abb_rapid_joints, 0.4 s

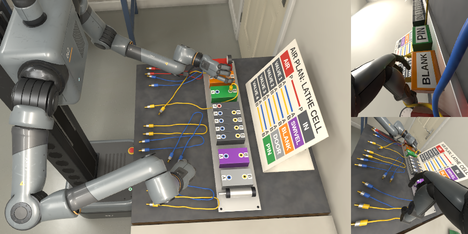R joints -15 60 8 121 84 -68 -39, 435 -349 136, -1 0 -100, 57 82 0, 39, tips 17 9 116, 27 84 117, 6 44 75, -13 40 67. L joints 8 17 -23 75 -22 12 -16, 669 152 67, 91 10 -40, -26 89 -38, 38, tips 15 -10 115, 27 -86 117, 6 -43 74, -13 -41 66. Torso joints 720. Base. Camera 452 -737 1137, -2 54 -84, 100 -4 -5
T_ROB_R: MoveAbsJ [-14.9,60.5,7.6,121.0,84.3,-68.1,-38.8], vmax, fine, tool0;
T_ROB_R: g_MoveTo 38.7;
T_ROB_R: Set_thumb [17.2,8.9,115.8];
T_ROB_R: Set_index [27.2,84.0,116.9];
T_ROB_R: Set_middle [5.6,44.0,74.6];
T_ROB_R: Set_ring [-13.1,40.1,66.9];
T_ROB_L: MoveAbsJ [7.7,16.9,-23.2,75.0,-22.4,11.7,-16.4], vmax, fine, tool0;
T_ROB_L: g_MoveTo 37.8;
T_ROB_L: Set_thumb [14.9,-10.3,114.9];
T_ROB_L: Set_index [27.4,-85.9,116.7];
T_ROB_L: Set_middle [5.6,-43.3,74.4];
T_ROB_L: Set_ring [-13.1,-40.6,66.1];
Set_torso [720.3];
Set_base [0.0,0.0,0.0];

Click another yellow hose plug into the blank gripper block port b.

T_ROB_R: MoveAbsJ [-14.6,60.5,7.3,121.2,84.1,-68.1,-38.4], vmax, fine, tool0;
T_ROB_R: g_MoveTo 38.8;
T_ROB_R: Set_thumb [17.0,8.5,116.2];
T_ROB_R: Set_index [27.1,83.6,116.8];
T_ROB_R: Set_middle [5.6,44.0,74.7];
T_ROB_R: Set_ring [-13.1,40.1,67.2];
T_ROB_L: MoveAbsJ [7.3,17.6,-23.4,75.2,-22.3,11.7,-15.8], vmax, fine, tool0;
T_ROB_L: g_MoveTo 50.5;
T_ROB_L: Set_thumb [21.1,3.2,115.1];
T_ROB_L: Set_index [26.8,-84.1,116.9];
T_ROB_L: Set_middle [5.6,-43.3,74.6];
T_ROB_L: Set_ring [-13.5,-40.6,66.3];
